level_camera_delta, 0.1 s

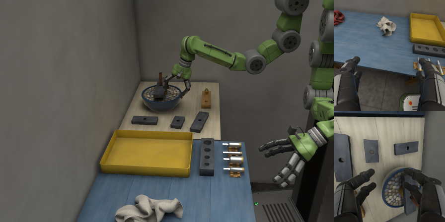R 9 702 1405, -33 94 7, -92 -33 22, 64, tips 18 -40 146, 18 40 146, -18 40 147, -18 -40 147. L 312 685 806, -76 65 -2, -3 -1 100, 126, tips 18 74 147, 18 -74 147, -18 -74 147, -18 74 147. Base. Camera 856, -2 50 87, 100 4 0

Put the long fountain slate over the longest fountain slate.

R534523461487503496501t500500500i500500500m500500500r500500500 L500500500500500500500 B500500500
